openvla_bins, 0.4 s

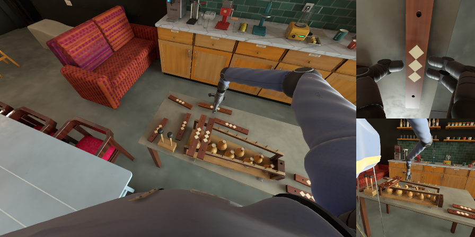R 326 -92 1183, 0 57 82, 35 -77 54, 50, tips 0 -37 160, 15 35 161, -15 35 161. Base. Camera 928, 0 -57 -82

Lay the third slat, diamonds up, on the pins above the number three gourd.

128 131 132 128 128 128 83 128 128 128 128 128 128 128 128 128 128 128 128
